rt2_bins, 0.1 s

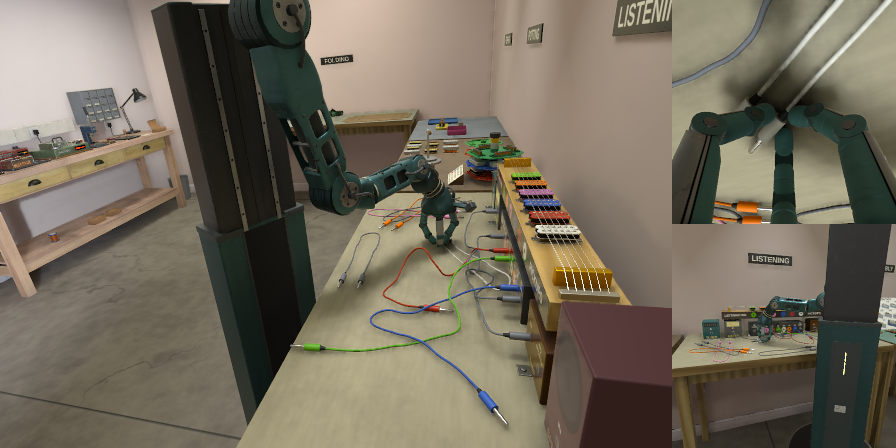R 100 445 15, -2 8 -100, -38 -92 -7, 16, tips 0 -18 153, 12 7 152, -14 8 152. Base. Camera 675 -410 505, -71 59 -38, 67 74 -10

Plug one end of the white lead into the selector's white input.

0 128 128 129 128 128 128 255 128 134 125 121 124 124 134 124 123 128 128 128
